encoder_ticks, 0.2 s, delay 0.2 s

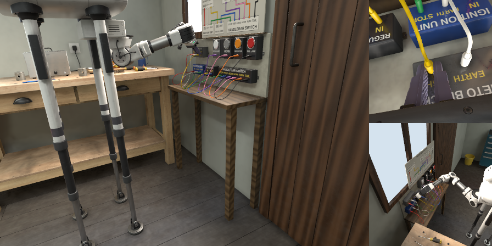R joints 33 105 -80 101 69 -83 73, 845 163 996, 65 -2 -76, 4 100 1, 10. Torso joints 535. Base. Camera -112 -1271 1061, 46 82 -33, 86 -50 -5
2420,3246,1134,3195,2830,1100,2882,10,535,0,0,2048

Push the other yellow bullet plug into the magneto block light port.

2420,3246,1134,3195,2830,1100,2882,24,535,0,0,2048
